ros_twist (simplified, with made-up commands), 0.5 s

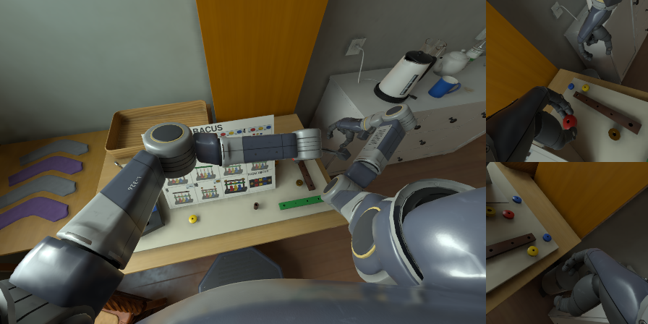R 500 -504 96, 0 0 -100, 93 37 0, 46, tips 15 16 124, 24 77 126, 6 78 126, -10 40 66, -21 39 59. L 422 -281 152, 1 -1 -100, -88 47 -1, 22, tips 16 -29 124, 24 -65 125, 6 -66 125, -10 -42 57, -22 -42 51. Base. Head -11 57. Camera 102 -17 689, 53 -11 -84, -20 -98 0

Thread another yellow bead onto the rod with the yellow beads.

right_twist: {linear: {x: 0.034, y: 0.154, z: -0.047}, angular: {x: 0.00, y: -0.01, z: -0.21}}
right_gripper: {position: 0.046}
right_thumb: {thumb_x: 0.000, thumb_y: 0.000, thumb_z: 0.000}
right_index: {index_x: 0.000, index_y: 0.000, index_z: 0.000}
right_middle: {middle_x: 0.000, middle_y: 0.000, middle_z: 0.000}
right_ring: {ring_x: 0.000, ring_y: 0.000, ring_z: 0.000}
right_little: {little_x: 0.000, little_y: 0.000, little_z: 0.000}
left_twist: {linear: {x: -0.143, y: 0.023, z: 0.185}, angular: {x: 0.00, y: 0.01, z: -0.27}}
left_gripper: {position: 0.007}
left_thumb: {thumb_x: 0.000, thumb_y: 0.000, thumb_z: 0.000}
left_index: {index_x: 0.000, index_y: 0.000, index_z: 0.000}
left_middle: {middle_x: 0.000, middle_y: 0.000, middle_z: 0.000}
left_ring: {ring_x: 0.000, ring_y: 0.000, ring_z: 0.000}
left_little: {little_x: 0.000, little_y: 0.000, little_z: 0.000}
cmd_vel: {linear: {x: 0.000, y: 0.000}, angular: {z: 0.000}}
head: {pan: 0.00, tilt: 0.00}
